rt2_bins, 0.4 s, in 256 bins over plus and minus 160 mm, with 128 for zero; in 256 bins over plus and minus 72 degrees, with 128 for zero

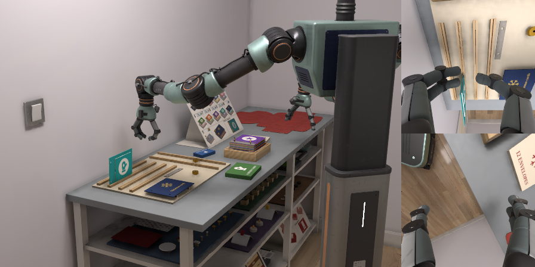R 623 -119 134, 10 3 -99, 91 41 10, 126, tips 0 -81 142, 12 79 144, -12 80 144. L 456 643 150, 2 3 -100, -74 -67 -3, 24, tips 0 21 130, 12 -20 131, -12 -20 131. Base. Camera -1605 907 741, 94 -23 -26, -23 -97 0

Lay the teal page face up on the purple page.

0 126 131 129 128 128 128 0 128 128 128 128 128 128 128 128 128 127 132 126 128 128 128 206 128 128 128 128 128 128 128 128 128 118 153 138
